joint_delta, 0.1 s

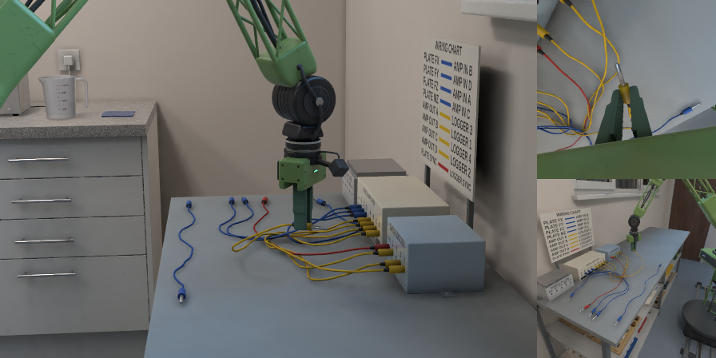R joints 10 38 114 0 28 53, 765 -118 103, -1 0 -100, -89 -45 1, 12. Torso joints 658. Base. Camera -197 -1272 538, 59 77 -22, 79 -61 -1

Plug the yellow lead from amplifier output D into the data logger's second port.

R513535425500534347488 B500500500
